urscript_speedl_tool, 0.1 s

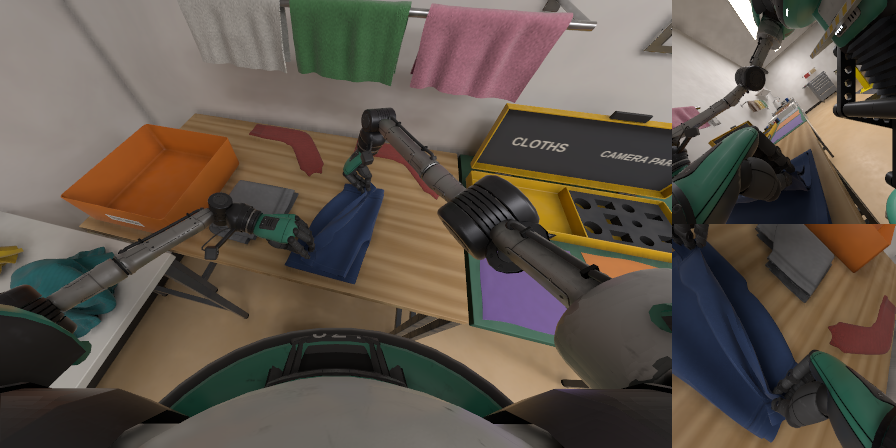R 88 530 478, 42 90 -11, -87 44 22, 0, tips 17 35 125, 22 51 126, 2 48 125, -13 47 121, -27 49 109. L -76 513 244, 57 81 -15, -79 58 20, 0, tips 11 -39 124, 21 -49 125, 1 -51 126, -13 -48 123, -28 -49 110. Base. Head 0 54. Camera 574, 0 84 54, 100 0 0

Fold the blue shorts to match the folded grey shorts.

speedl(in_tool([0.000, 0.008, 0.005, 0.00, 0.00, 0.00]), a=5) # right
rq_move(255) # right
set_thumb([0.000, 0.000, 0.000]) # right
set_index([0.000, 0.000, 0.000]) # right
set_middle([0.000, 0.000, 0.000]) # right
set_ring([0.000, 0.000, 0.000]) # right
set_little([0.000, 0.000, 0.000]) # right
speedl(in_tool([-0.002, 0.004, 0.024, 0.06, 0.02, -0.01]), a=5) # left
rq_move(255) # left
set_thumb([0.000, 0.000, 0.000]) # left
set_index([0.000, 0.000, 0.000]) # left
set_middle([0.000, 0.000, 0.000]) # left
set_ring([0.000, 0.000, 0.000]) # left
set_little([0.000, 0.000, 0.000]) # left
set_base([0.000, 0.000, 0.00])
set_head([0.00, 0.00])
